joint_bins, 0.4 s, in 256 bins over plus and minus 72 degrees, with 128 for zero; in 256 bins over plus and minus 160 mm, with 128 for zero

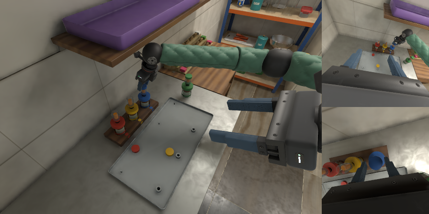R joints 71 34 -69 69 61 -77 32, 1042 -283 172, 33 0 -94, 1 -100 0, 51. L joints 126 29 -109 141 51 -87 115, 605 7 487, 88 -3 -47, -3 -100 1, 75. Torso joints 762. Base. Camera 599 232 725, 37 -57 -73, -84 -54 -1

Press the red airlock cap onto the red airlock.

129 131 127 135 129 126 132 117 128 128 128 128 128 128 128 175 128 128 128 128
